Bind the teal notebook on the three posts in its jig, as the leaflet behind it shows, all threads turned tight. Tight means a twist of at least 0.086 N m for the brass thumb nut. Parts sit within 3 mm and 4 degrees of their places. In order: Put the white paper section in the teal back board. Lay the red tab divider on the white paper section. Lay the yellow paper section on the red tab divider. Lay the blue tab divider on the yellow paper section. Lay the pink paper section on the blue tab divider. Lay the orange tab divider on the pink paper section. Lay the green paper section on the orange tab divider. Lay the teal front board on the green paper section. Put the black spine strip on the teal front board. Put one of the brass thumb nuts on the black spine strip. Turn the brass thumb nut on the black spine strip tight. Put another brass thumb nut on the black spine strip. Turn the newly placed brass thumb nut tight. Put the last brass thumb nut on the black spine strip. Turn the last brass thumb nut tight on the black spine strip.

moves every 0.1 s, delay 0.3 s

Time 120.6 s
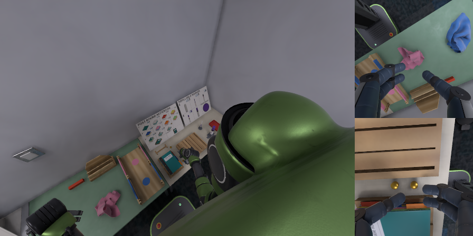C550 R516752346500600500565500424028t500477630i512522631m488522631e539657257 L376682252500600500400500495032t500525645i512476647m488476647e456658202 E461550

R500524499t500501501i500498501m500497501
R501518499t500501500i500499500m500499500
R501511499t500503499i500498499m500498499
Rt500500501i500499500m500499500
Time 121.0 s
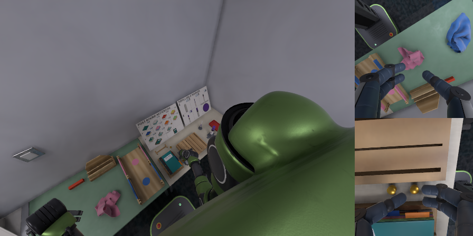C550 R515760346501600500565500424024t500480629i512520630m488521630e539658262 L376682252500600500400500495032t500525645i512476647m488476647e456658202 E461550

Rt500500501
Rt500502501i500497501m500497501
Rt500504501i500496500m500495500
Ri500495500m500495500
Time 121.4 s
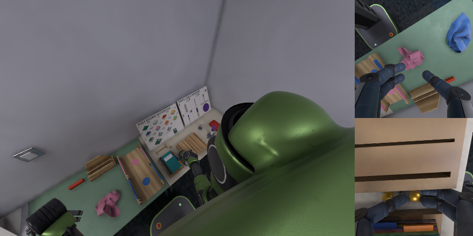C550 R515764347500600500565500424020t500482628i512519630m488519630e539658263 L376682252500600500400500495032t500525645i512476647m488476647e456658202 E461550

Rt500504501i500495500m500495500
Rt500504501i500495500m500495500
Rt500499500i500495500m500500499
Rt500498500i500495500m500500499
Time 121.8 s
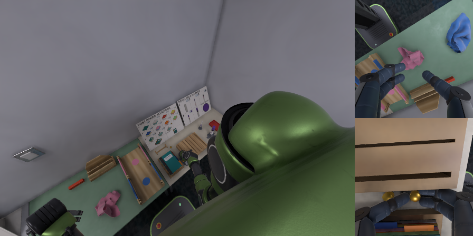C550 R515763347500600500565500424012t500485629i512515630m488514631e539658263 L376682252500600500400500495032t500525645i512476647m488476647e456658202 E461550

Rt500502500i500500499m500498499
Rt500504499i500500499m500496499
Rt500505499
Ri500499499
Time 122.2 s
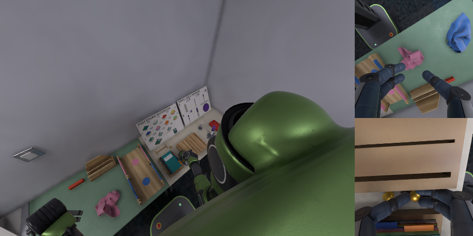C550 R515763347500600500565500424010t500485629i512510631m488514631e539658264 L376682252500600500400500495032t500525645i512476647m488476647e456658202 E461550

hold
Rt500503499
hold
hold
